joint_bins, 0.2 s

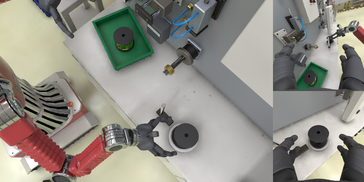R joints 14 36 39 127 27 -85 107, 508 -604 164, 70 -41 -58, -50 -86 0, 114, tips 19 -65 147, 18 65 146, -18 64 146, -18 -64 147. L joints 81 16 -42 131 -127 72 -78, 489 -111 391, 41 -87 -27, -90 -34 -26, 126, tips 18 74 147, 18 -74 147, -18 -74 147, -18 74 147. Torso joints 164. Camera 381 -632 1057, 15 26 -95, 81 -59 -4

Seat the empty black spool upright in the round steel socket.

126 129 135 138 133 118 129 231 128 128 128 128 128 128 128 128 128 128 128 128 128 128 128 128 128 128 128 255 128 128 128 128 128 128 128 128 128 128 128 128 128
